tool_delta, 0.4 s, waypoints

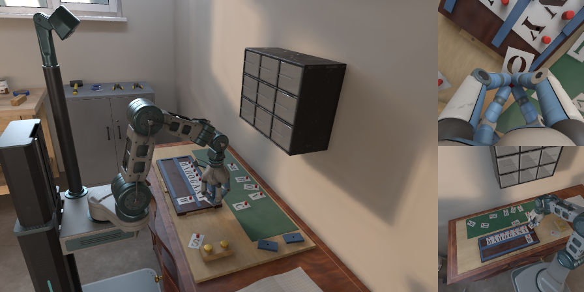R 16 696 964, 2 100 1, 97 -2 24, 7, tips 0 -12 157, 13 0 157, 0 13 157, -12 0 157. Base. Camera 775, 2 43 90, 100 -4 0

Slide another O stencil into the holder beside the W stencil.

R509476500501500448493t500507496i488500494m500488494r512500493
